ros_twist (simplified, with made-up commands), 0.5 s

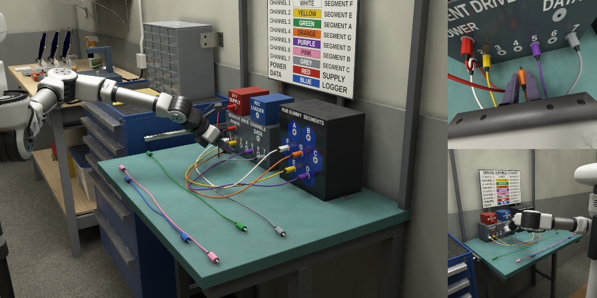R 825 327 52, 67 23 -70, 32 -95 0, 14. Base. Camera 569 -1188 563, 15 94 -32, 98 -17 -4

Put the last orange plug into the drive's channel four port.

twist: {linear: {x: 0.029, y: 0.009, z: -0.003}, angular: {x: 0.00, y: 0.00, z: -0.01}}
gripper: {position: 0.000}
cmd_vel: {linear: {x: 0.000, y: 0.000}, angular: {z: 0.000}}
